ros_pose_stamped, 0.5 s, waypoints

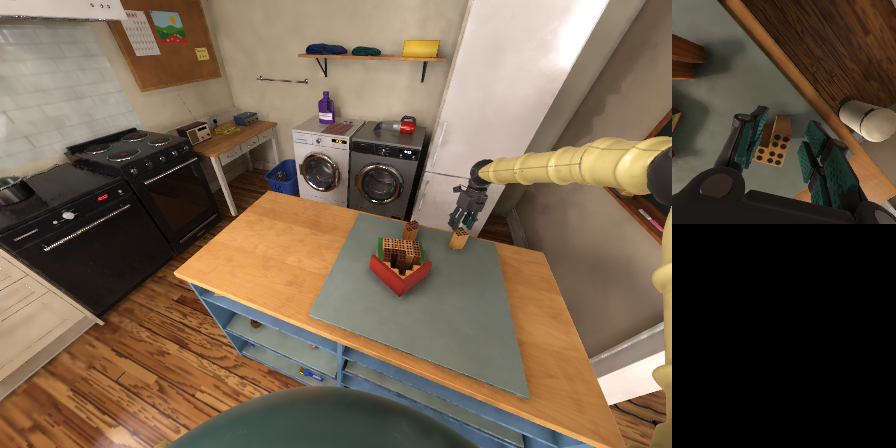R 941 -287 107, 0 0 -100, 42 -91 0, 51. Base. Camera 132 22 699, 74 20 -65, 26 -97 0
pose: {position: {x: 0.9413, y: -0.2867, z: 0.1068}, orientation: {x: -0.977, y: -0.214, z: 0.000, w: 0.001}}
gripper: {position: 0.0510}
base: {forward: 0.0000, left: 0.0000, turn_left: 0.000}

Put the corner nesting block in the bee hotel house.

pose: {position: {x: 0.9412, y: -0.2868, z: 0.0957}, orientation: {x: -0.976, y: -0.216, z: -0.001, w: 0.001}}
gripper: {position: 0.0470}
base: {forward: 0.0001, left: 0.0000, turn_left: 0.000}
